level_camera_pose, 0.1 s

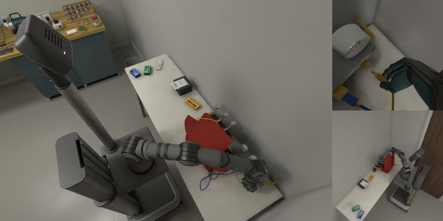R 364 988 216, -17 90 41, 32 44 -84, 8, tips 11 27 104, 20 48 105, 5 47 105. Base. Camera 1042, -5 82 58, 100 6 0
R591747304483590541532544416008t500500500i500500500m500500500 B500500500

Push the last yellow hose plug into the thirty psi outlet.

R591741303481587546534549420000t500516494i499491496m500499499
